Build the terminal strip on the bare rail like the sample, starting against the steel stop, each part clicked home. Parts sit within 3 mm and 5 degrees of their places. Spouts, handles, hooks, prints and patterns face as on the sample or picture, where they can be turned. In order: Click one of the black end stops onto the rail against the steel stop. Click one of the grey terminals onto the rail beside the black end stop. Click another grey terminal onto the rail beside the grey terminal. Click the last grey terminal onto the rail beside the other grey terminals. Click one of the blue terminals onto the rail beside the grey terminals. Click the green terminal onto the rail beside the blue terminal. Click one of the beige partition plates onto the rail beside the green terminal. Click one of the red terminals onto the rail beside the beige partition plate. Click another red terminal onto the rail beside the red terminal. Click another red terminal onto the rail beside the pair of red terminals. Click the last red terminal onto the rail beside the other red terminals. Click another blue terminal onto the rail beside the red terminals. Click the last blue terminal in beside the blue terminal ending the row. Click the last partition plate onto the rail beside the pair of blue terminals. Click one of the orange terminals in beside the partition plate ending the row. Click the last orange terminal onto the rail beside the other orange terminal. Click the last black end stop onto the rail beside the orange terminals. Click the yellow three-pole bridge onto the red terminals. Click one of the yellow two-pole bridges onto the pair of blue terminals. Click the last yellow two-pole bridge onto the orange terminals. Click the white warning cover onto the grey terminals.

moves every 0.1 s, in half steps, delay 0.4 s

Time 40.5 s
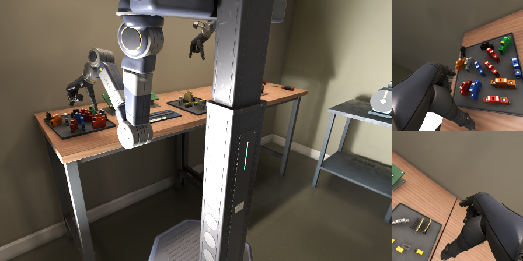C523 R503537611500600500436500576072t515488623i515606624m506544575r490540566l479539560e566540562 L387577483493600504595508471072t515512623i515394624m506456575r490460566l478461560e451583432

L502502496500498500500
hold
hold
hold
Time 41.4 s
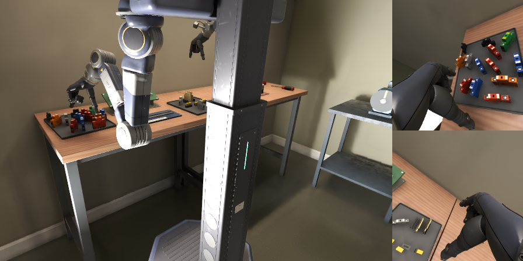C523 R503537611500600500436500576072t515488623i515606624m506544575r490540566l479539560e566540562 L387579482493600501596507473072t515512623i515394624m506456575r490460566l478461560e451583430

L492478557512506499500e437482504
L492478565512508499500e428476506
L492480565510508500500e420470502
L491482560509504498500e413462500
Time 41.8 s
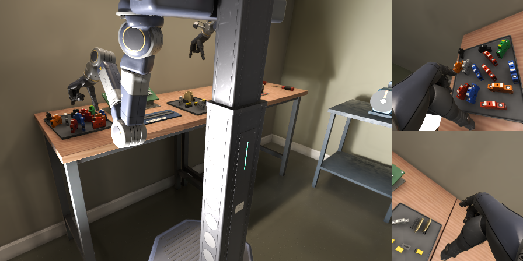C523 R503537611500600500436500576072t515488623i515606624m506544575r490540566l479539560e566540562 L386577488492600504595509471072t515512623i515394624m506456575r490460566l478461560e446582431

L490486551505502496500e412452498
L485494540499500496500e415444496
L481500528496496495500e420438492
L478506515495492497500e426436487
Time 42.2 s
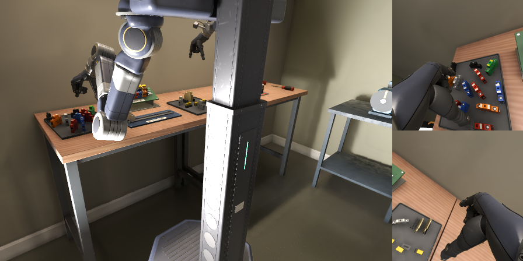C523 R503537611500600500436500576072t515488623i515606624m506544575r490540566l479539560e566540562 L384572503493599512594510467072t515512623i515394624m506456575r490460566l478461560e431577431

L473508501493490498500e433434486
R500498497 L468508492492486499500e445436488
L469508486492486499500e454440490
L472508484492486499500e464450490
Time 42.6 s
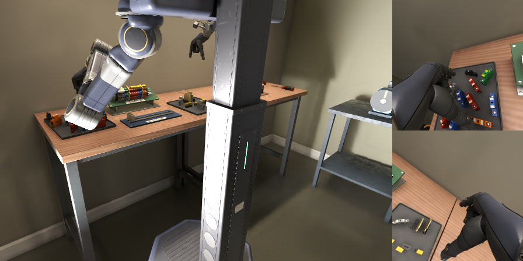C523 R503537611500600500436500576072t515488623i515606624m506544575r490540566l479539560e566540562 L381572511496599510595507468072t515512623i515394624m506456575r490460566l478461560e412566430

L476504483494488499500e474460493
L484502487497492500500e485474494
L493500491498496501500e493488498
hold
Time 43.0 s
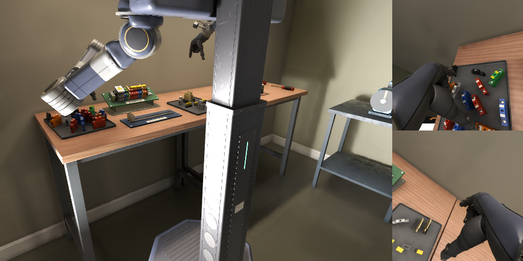C523 R502537611500600500436500576072t515488623i515606624m506544575r490540566l479539560e566540562 L374574509497600503597504478072t515512623i515394624m506456575r490460566l478461560e400552427

hold
hold
hold
hold
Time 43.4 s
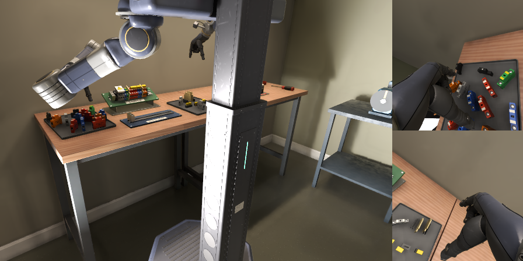C523 R502537611500600500436500576072t515488623i515606624m506544575r490540566l479539560e566540562 L371575507496600501598504483072t515512623i515394624m506456575r490460566l478461560e396546426

L502498499
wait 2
R496506495500504500500t500503501i500497501 L498490504t500497501i500503501
R491514489500512500500t500511501i500489501 L493484508500496500500t500489502i500511502
R484528482501520502500t500511501i500489501 L488484514500490500500t500489501i500511501
R477538477501526502500t500513500i500487500 L483486524500482500500t500488500i500513500
R472544474503530500500t500511500i500487500 L478488530500476500500t500490500i500511500
R471548472502534499500t500513500i500487500 L476494531500470500500t500489500i500512500
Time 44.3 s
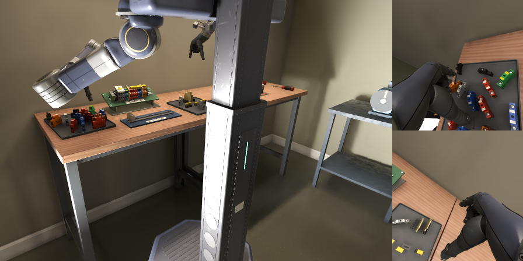C523 R502538611500600500436500577071t515488623i515605624m506544575r490540566l479539560e566541562 L371574508496600501598504483071t515512623i515395624m506456575r490460566l478461560e396545427

R472550471500536500500t500514500i500487500 L476496531500466500500t500487500i500512500
R471548469501534502500t500512500i500490500 L476498531500466500500t500489500i500512500
R471550469503534500500t500509500i500495500e474524490 L475502530501466502500t500490500i500505500e504476563
R472550471502534499500t500502500i500497500 L477508529501466502500t500502500
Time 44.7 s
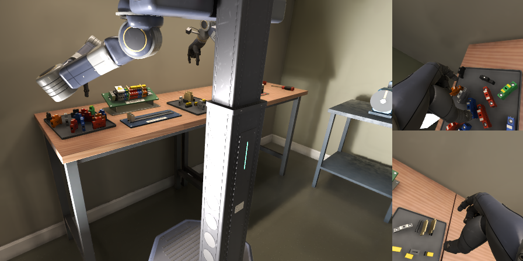C523 R497546607499600501452499588047t515504624i516588625m506544575r490540566l479539560e563547559 L367571513497600500600503495048t515497624i515412625m506456575r490460566l478461560e394542435

R473550473500536500500t500502500 L478512527500466500500t501491498i501512498m500500498r500500499l501500499
R473552475501536502500t500503499i500495499m500500499r500500499 L481520525500470500500t500498500i500503500m500500499r501500500
R474554477503534500500t501514497i501485497m500500497r500500497l500500498 L486526521501476502500t500488498i500511498r500500499
R478556479502532499500t500504500i500496500m500500499r500500499l500499500 L488532514501482502500t499500501i499495501m500500501r500500501
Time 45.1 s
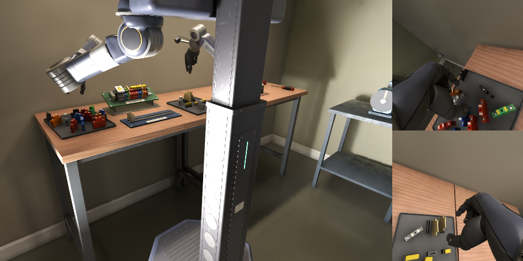C523 R491557601499600502477498597026t515519624i516575625m506544575r490540566l479539560e558553557 L361571520497600499598503521028t515483625i516425625m506456575r490460566l478461560e395538449

R482556481500528500500t500497501i499504501m500500501r500500501 L493534508500488500500r499500500
R486554483500522500500l500500501e482516486 L497538502500494500500
R490548487502514499500 L500538500t500502500
R495540494500508500500i500502500 L502534499
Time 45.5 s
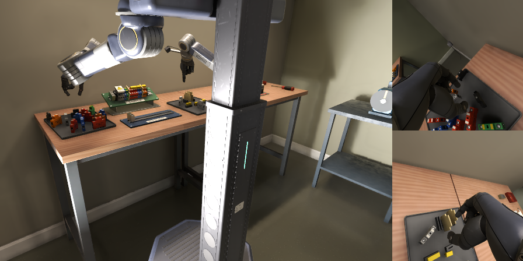C523 R485569596500600503503497600017t515524623i516568624m506544573r490540565l479539559e550559554 L357576526497600499591503542019t516478624i516431625m506456573r490460566l479461559e398536461

R499530496 L502526499
R500518497 L502516499
R502508499 L502506499
hold
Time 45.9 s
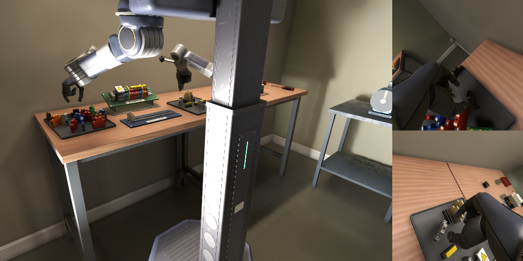C523 R481580593501600504520496598021t515522624i515572625m506544574r490540566l479539560e546563550 L356584527497600498588503548022t515479625i515427626m506456574r490460566l479461559e401538465

hold
hold
hold
hold
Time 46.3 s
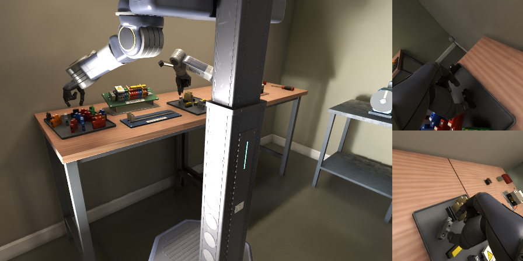C523 R481585592501600503521497598022t515521624i515573625m506544574r490540566l478539560e546565548 L356588528497600498588503547023t515479624i515427626m506456574r490460566l479461559e402539465

R503496498
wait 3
L500506497
L500516497
L502524496
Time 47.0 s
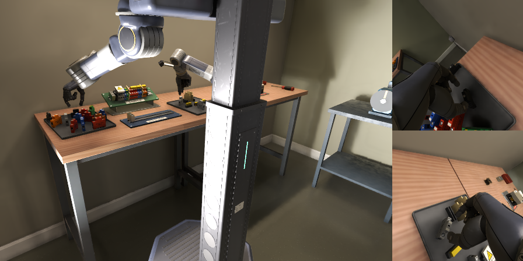C523 R481585592501600503521497598022t515521624i515573625m506544574r490540566l478539560e546565548 L356588528497600498588503547023t515479624i515427626m506456574r490460566l479461559e402539465

L502528496501502502500t500495500i500505500
L502522499t500494500i500506500
L502512499i500506500
Lt500498500i500503500
Lt500494499i500507499m500500499r500500499
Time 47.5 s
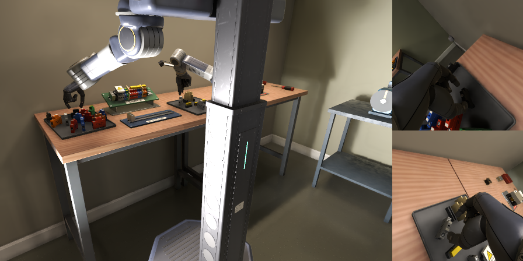C523 R481585592501600503521497598022t515521624i515573625m506544574r490540566l478539560e546565548 L356591527497600498588503547023t515479624i515427626m506456574r490460566l479461559e402541465

Lt500497500i500502500m500501500r501500500
Lt501493498i501508498m500500499r500500499
Lt501487496i502514495m500500497r500500497l500500498
L500486497t501487496i502515495m500500497
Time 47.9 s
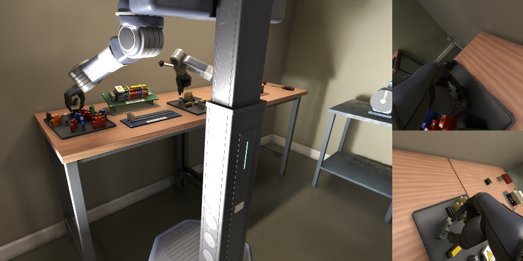C523 R481585592501600503521497598022t515521624i515573625m506544574r490540566l478539560e546565548 L356595527497600499588504547015t515474624i515433626m506456574r490460566l479461559e403542464

L502472496i502513497m500500497r500500497l501500497e490482503
L505452496t501482495i502516495m500500497r500500497
L512438496500504500500t502481494i503518494m500500497l501499498
L529438492500514500500t502484496i502516495m500500497r500500497l500500498
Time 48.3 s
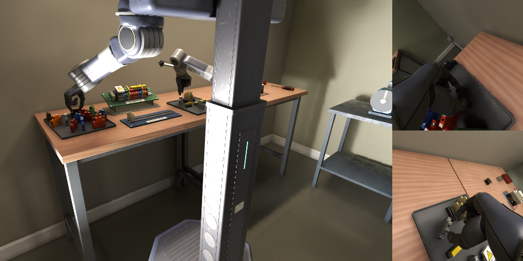C523 R481585592501600503521497598022t515521624i515573625m506544574r490540566l478539560e546565548 L356595527497600499588504547011t515472624i516436625m506456573r490460565l479461559e403542464

L546446487499524498500t502487497i502513496m500500497l500500498
R500498497 L558464483499532498500t501489498i501511497m500500497r500499497l500500498
L566480481500538500500t501492498i501508498m500500497l500499498
L571492480500540500500t501494499i501506499e493520452
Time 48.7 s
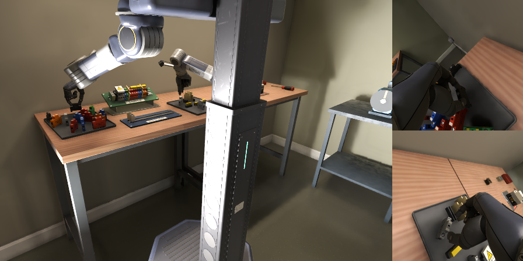C523 R481585592501600503521497598022t515521624i515573625m506544574r490540566l478539560e546565548 L357586527496600499589504546011t515472624i515436625m507456569r490460561l479461555e400539463

L574496480500540500500t501495499i501504499m500499499r500498499l500499499
L574500480500538500500t500497499i501503499m500500501r500499501l500499501
L572500482499538498500i500503499m500500503r500499502l500500502
L572498482499538498500t500498499i500502499m500500504r500500503l501501503
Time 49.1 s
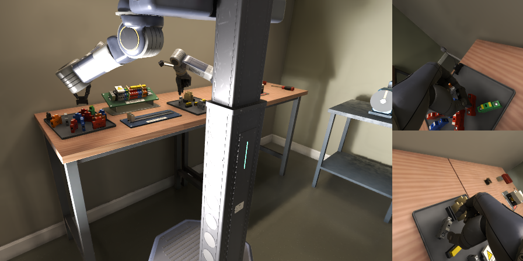C523 R481585592501600503521497598022t515521624i515573625m506544574r490540566l478539560e546565548 L368577524496600500597504524011t515472624i515436625m507456565r490460558l479460553e398542453

L572498482500538500500t500494499i500506499m500500503e500510467
L573500483500540500500t500490498i501510498m500500501l501500500e499506470
L573500486500540500500t501484496i502516495m500500498r500500498l500499498e501506476
L574500490499538498500i503516495m500500497e503506485
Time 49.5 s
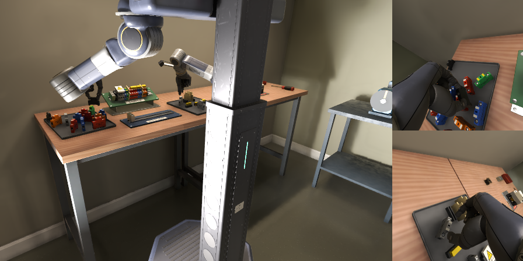C523 R481585592501600503521497598022t515521624i515573625m506544574r490540566l478539560e546565548 L384577520496600501600504495012t515473624i515435625m507456565r490458559l478459553e398547444

L574500490499538498500t501489497i502512496m500500497r499499497l500500498e503504488
L573500493500538500500t501491498i502508498m500499497l500499498e501504489
L573498496500538500500t501493498i501506498r500499498e501502494
L574500497500538500500t501494499
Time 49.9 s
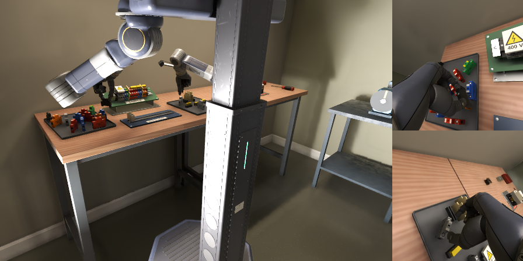C523 R481585592501600503521497598022t515521624i515573625m506544574r490540566l478539560e546565548 L400577517496600502594505465011t515472624i515436625m507456567r490458560l479460554e398549437

L573504499500538500500m500500501
L562518502500530497500t501491498i501509498
L548536500500518497500t501487497i501512497m499500500e507510499
L527550499500508500500m500500499
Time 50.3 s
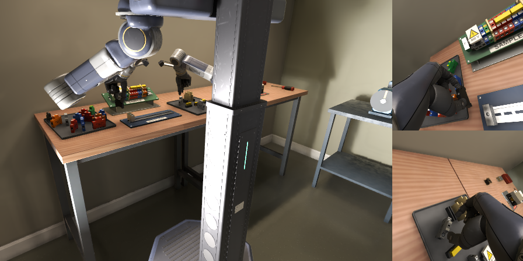C523 R481585592501600503521497598022t515521624i515573625m506544574r490540566l478539560e546565548 L416577516496600502580504440012t515472624i516436625m507455563r490457557l478458552e398550435

L507552499
L500540497t501491498i502509498
L500524497t500493498i501507498
L502512499t500495499i501505499m500500501r500500501
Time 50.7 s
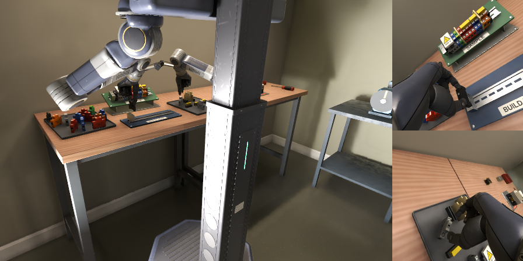C523 R481585592501600503521497598022t515521624i515573625m506544574r490540566l478539560e546565548 L429582516498600503565504424012t515472624i515436625m507455564r490457556l478458551e399551435

Lt500496499i500504499m500500502r500501502l500501502
Lt500496499m500501504r500501503
Lt500497499i500503499m500501504r500501503l501501503
Lm500501504r500501503
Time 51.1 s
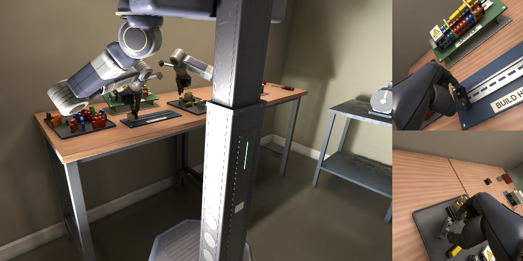C523 R481585592501600503521497598022t515521624i515573625m506544574r490540566l478539560e546565548 L430590516497600503564504423012t515472624i515436625m507455563r490457556l478458551e401554432

L498500497t501495499i501505499l501501502
L496502498497500500500t501491498i502509498m499500500r499500500
L496504498t501486497i502514497m500499498r499499498l500500499
L498506497t501485496i502514496m500500497l500500498
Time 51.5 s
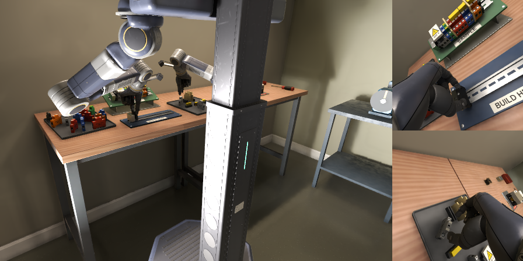C523 R481585592501600503521497598022t515521624i515573625m506544574r490540566l478539560e546565548 L430591516498600503564504423012t515473624i515435625m507456567r490458559l478459554e401554432

L500508497t501487497m500500497r500499497l500499498
L500510497t501491498i501510497m500500497l500499498
L500516497t501493499i501507498m500499498r500499498
L500524497t500495499i500505499
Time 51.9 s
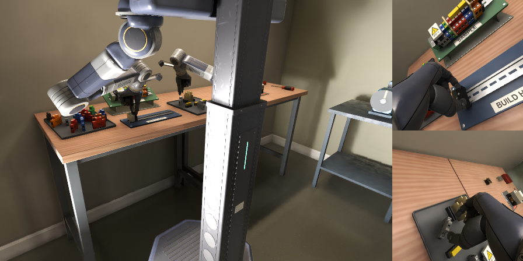C523 R481585592501600503521497598022t515521624i515573625m506544574r490540566l478539560e546565548 L430592516498600502564503423011t515472624i516436626m506456568r490459560l479460555e401554432

L500534497t500496499i500504499m500500502r500500501l501500501e502504496
L499540498m500500503r500501502e503504495
L498542497t501494499i501507498l501501502e505508493
L496540498t502489499i502513497l500500501e505508493
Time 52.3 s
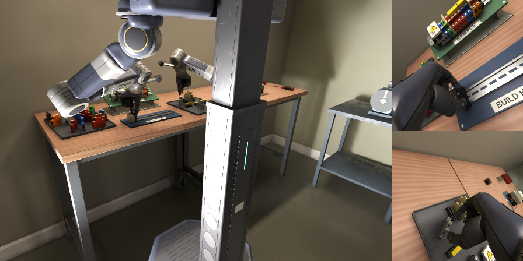C523 R481585592501600503521497598022t515521624i515573625m506544574r490540566l478539560e546565548 L429594516498600502564503423011t515472624i515436625m507456564r490458558l478459552e402555430

L496526498t502483496i503520494m500500499r500500499l500500499e502506499
L496510498t503480495i504523493m500500498r500499498e500502503
L496500498i504522492m500499498l500499498e500498503
L499490498t502481495i503519494m500499498r500499498e500496503
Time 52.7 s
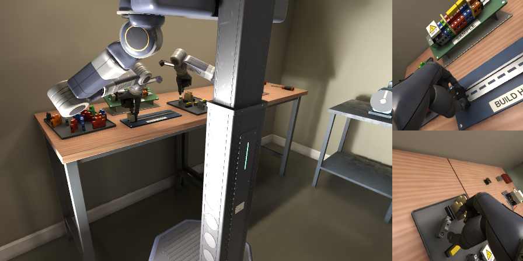C523 R482585592500600503521497598022t515521624i515573625m506544574r490540566l478539560e546565548 L430594516498600503564504423011t514471623i515434625m507456566r490458559l479459554e402554430

L502490496t501484496i502514495l500499499e500496503
Lt500488497i501510497
L500492497t500491498i501508498m500500499l500500499
Lt500494498i501507498
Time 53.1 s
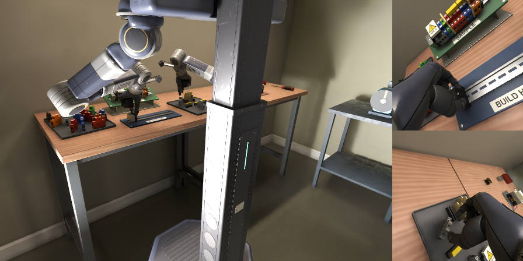C523 R481585592501600503521497598022t515521624i515573625m506544574r490540566l478539560e546565548 L429594516498600502564502423011t515472624i515437625m507456565r490458558l478459553e401554431

Lt500496499i500505499m500500501l501500500
Lt500498500i500502500m500500501l500500501
L500492497t500499500i500499500
L502492499t500501500i500498500
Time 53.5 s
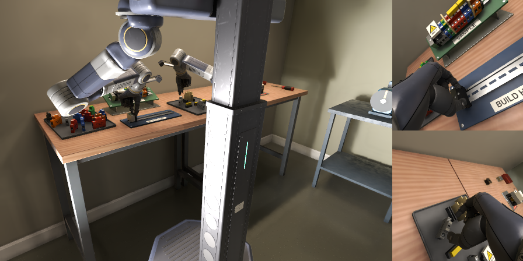C523 R481585592501600503521497598022t515521624i515573625m506544574r490540566l478539560e546565548 L429593516498600502564503423012t515472624i515435626m507455563r490457556l478458551e401554431

L502492499t500503500i500497500
L502480499t500504500i500496500
L496466498t500505500i500494500m500500502r500501502l500500501
L474456493m500500506r500502506l501502505
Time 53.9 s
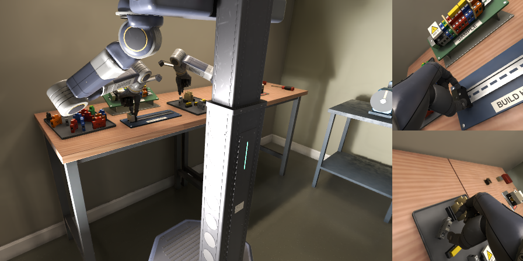C523 R481585592501600503521497598022t515521624i515573625m506544574r490540566l478539560e546565548 L429592516498600502564503423014t515473625i515434626m507455564r490457556l478458552e401554431

L447454488500502500500r500501505l501501503
L420466482500504500500m499500506l501503504e480466439
L400482479502506499500m499501505r500500502l501501503e485464423
L391494478502508499500m500500502r500500502l501501503e494468418
